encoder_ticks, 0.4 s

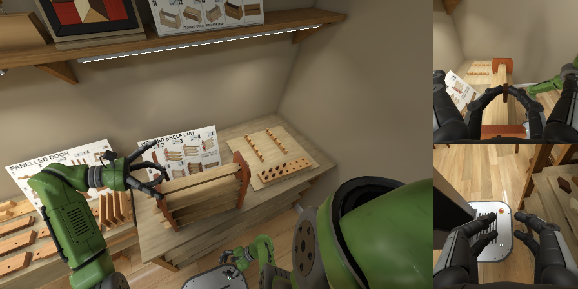R joints 36 -27 31 33 62 -85 -35, 183 -94 644, 0 70 -71, 100 0 0, 30, tips 18 -23 146, 18 23 146, -18 23 146, -18 -23 146. L joints 16 -24 72 75 142 -143 86, 426 52 1237, 0 -97 -24, -100 0 1, 126, tips 18 102 130, 18 -101 130, -18 -10 146, -18 10 146. Torso joints 817. Base. Head -18 48. Camera 106 -23 1662, 64 -21 -74, -31 -95 0
2454,1743,2401,2419,2749,1085,1654,30,18,-23,146,18,23,146,-18,23,146,-18,-23,146,2227,1777,2865,2898,3668,422,3032,126,18,102,130,18,-101,130,-18,-10,146,-18,10,146,817,0,0,2048,1843,2593

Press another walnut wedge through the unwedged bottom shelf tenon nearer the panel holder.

2457,1745,2400,2417,2748,1083,1653,30,18,-24,146,18,22,146,-18,22,146,-18,-24,146,2224,1777,2865,2899,3664,426,3031,126,18,101,130,18,-101,130,-18,3,140,-18,-5,139,817,-17,73,2060,1843,2593
